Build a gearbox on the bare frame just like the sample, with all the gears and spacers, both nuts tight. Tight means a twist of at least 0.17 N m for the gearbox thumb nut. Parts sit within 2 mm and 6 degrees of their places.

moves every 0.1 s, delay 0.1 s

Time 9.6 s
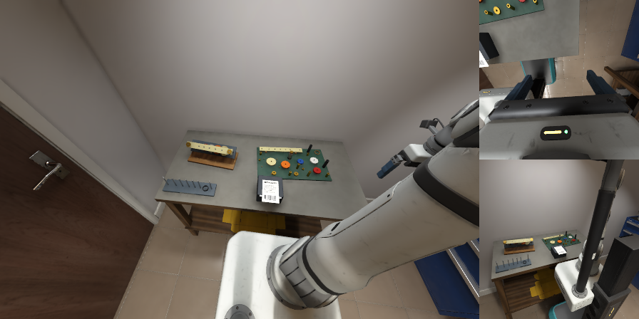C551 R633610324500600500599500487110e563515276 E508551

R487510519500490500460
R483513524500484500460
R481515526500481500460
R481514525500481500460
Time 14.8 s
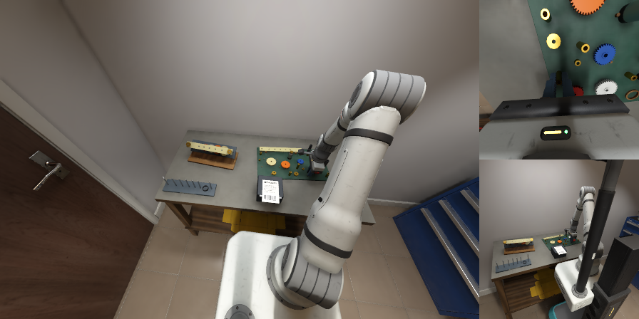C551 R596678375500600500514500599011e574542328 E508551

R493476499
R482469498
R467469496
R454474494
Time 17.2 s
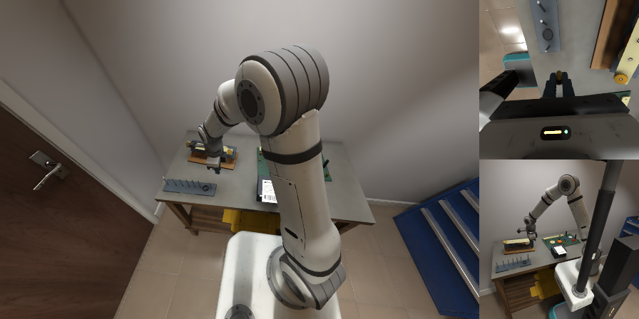C551 R474649359501600500512500599011e515526304 E508551

R446500494
R456506494
R471513496
R486515498
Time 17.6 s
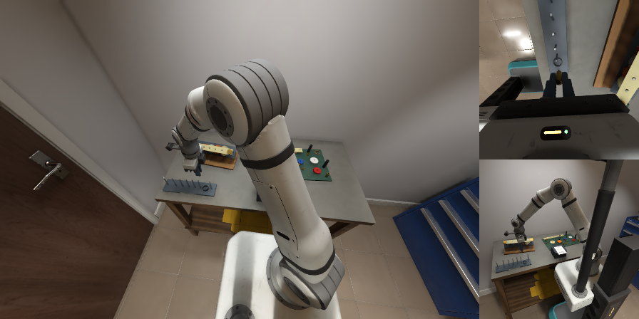C551 R454650356501600500512500599011e504530305 E508551

R495512500
R499507500
R500503500
hold
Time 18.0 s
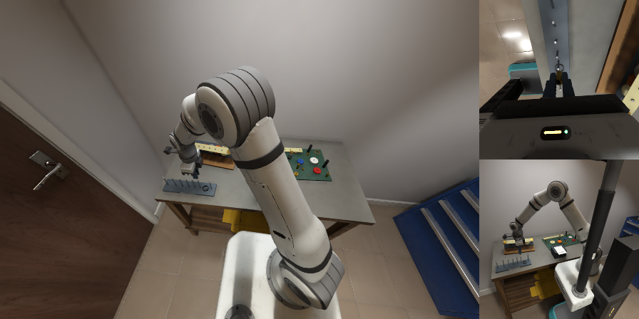C551 R452654356500600500512500599011e500533307 E508551

hold
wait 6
R500503499
R500506499
R499508498
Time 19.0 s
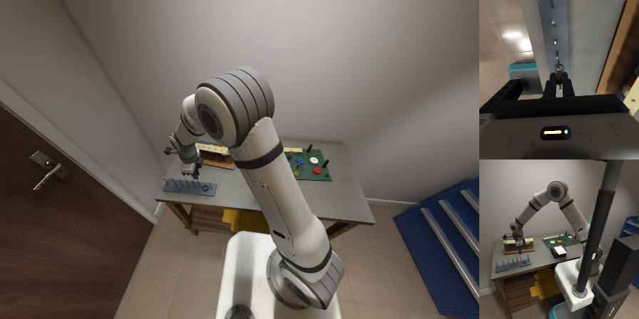C551 R452655356500600500512500599011e500534307 E508551

R499507498
R500506499
R500506500
R500505500
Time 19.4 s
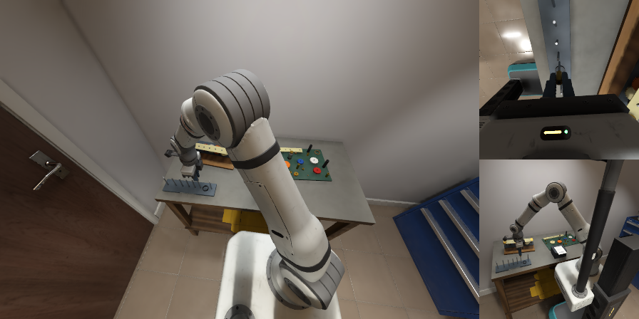C551 R452658355500600500512500599011e499535308 E508551

R500504500
R500504500
R500505500
hold
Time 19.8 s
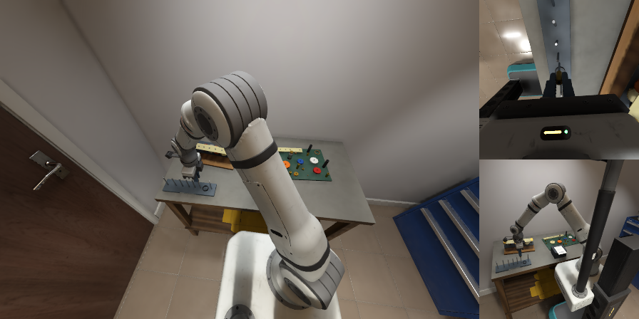C551 R452660355500600500512500599011e498536309 E508551

hold
hold
R500507500
R501514500
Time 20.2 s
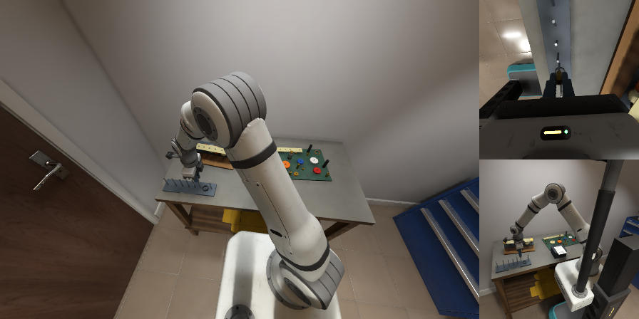C551 R452661355500600500512500599011e498536309 E508551

R500523500
R500528500
R500530500
R500527500
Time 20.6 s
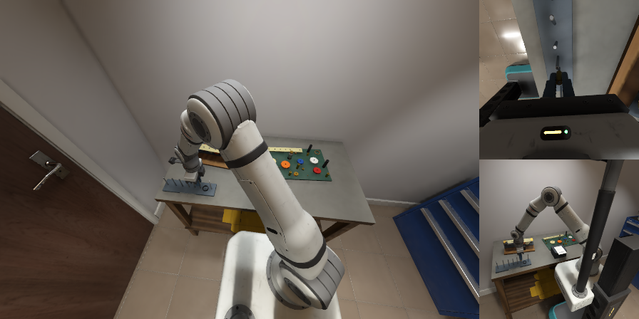C551 R452671355500600499512501599011e494541313 E508551

R500518500
R500509500
R500503500
hold
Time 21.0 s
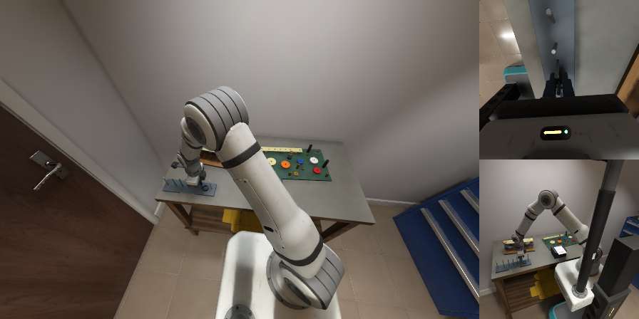C551 R451677355500600500512500599011e491545316 E508551

hold
R500503500500499500514
hold
hold
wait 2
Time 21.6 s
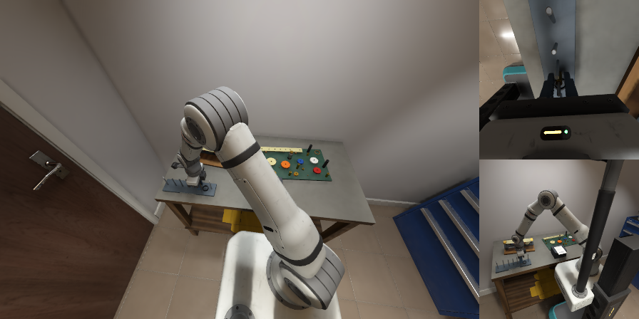C551 R452678355500600500511500599023e491545316 E508551

hold
R500496500
R500491500
R500479499
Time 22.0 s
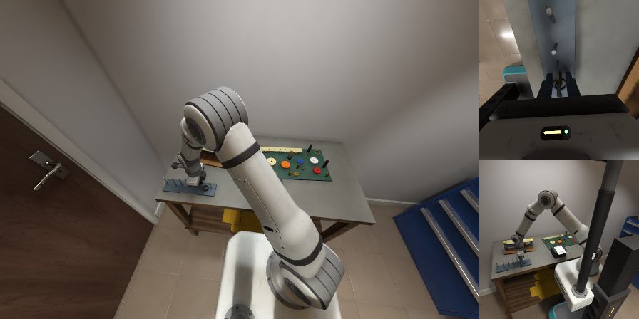C551 R452678355500600500511500599025e491545315 E508551

R500466499
R504456501
R512453502
R525460505
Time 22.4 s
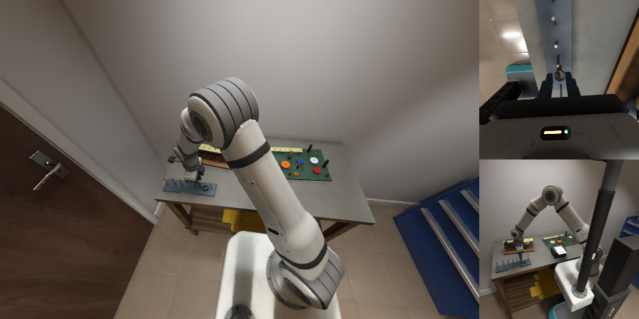C551 R452665355500600500511500599025e497538311 E508551

R540474507
R551489509
R555498510500501500500
R556502510
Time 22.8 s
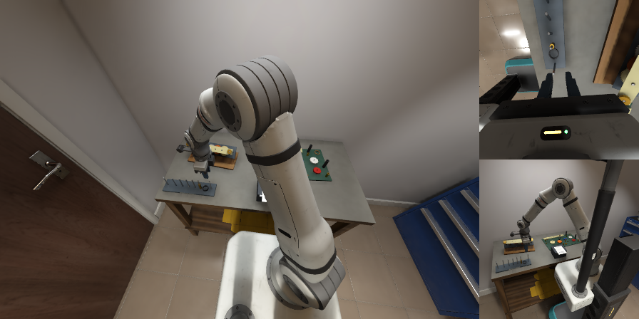C551 R467653358499600500511500599025e509529307 E508551

R555503509
R555503509
R555504509
R556504510
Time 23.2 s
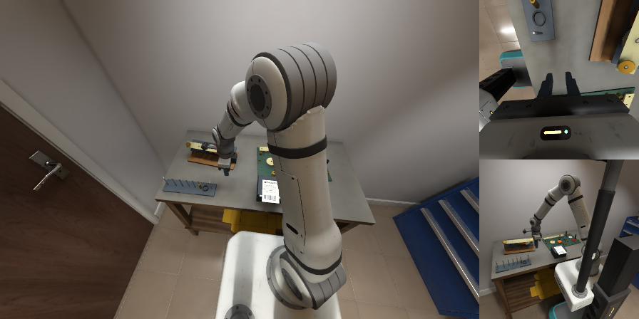C551 R490654362499600500512500599025e520526308 E508551

R555504510
R555504510
R555504510
R555504510
